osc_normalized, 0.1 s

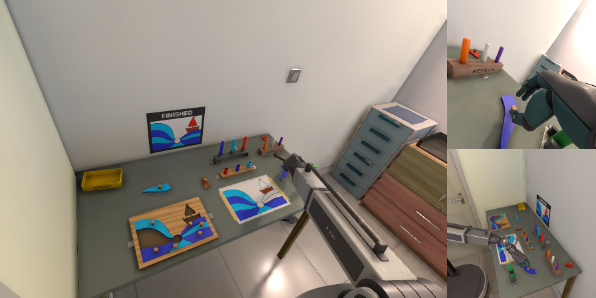R 782 -159 63, 33 -10 -94, 59 -75 29, 30, tips 15 25 121, 24 70 123, 6 70 123, -9 31 78, -18 32 70. Base. Camera -16 466 851, 75 -22 -62, -18 -97 14

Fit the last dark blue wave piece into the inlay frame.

[0.001, -0.001, -0.004, 0.000, 0.000, 0.000, 0.34, 0.000, 0.000, 0.000, 0.000, 0.000, 0.000, 0.000, 0.000, 0.000, 0.000, 0.000, 0.000, 0.000, 0.000, 0.000, 0.000, 0.000, 0.000]
